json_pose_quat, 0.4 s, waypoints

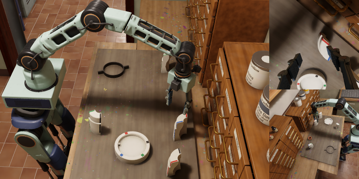R 637 -106 180, -2 0 -100, 80 -60 -1, 72. Base. Camera 505 -1073 1204, -4 72 -70, 100 5 0
{"arm": {"position": [0.637, -0.106, 0.180], "rotation": [0.005, -0.894, -0.448, 0.006], "gripper": 0.072}, "base": [0.000, 0.000, 0.000]}

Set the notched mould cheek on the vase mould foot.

{"arm": {"position": [0.659, -0.132, 0.172], "rotation": [0.002, -0.892, -0.453, 0.003]}}
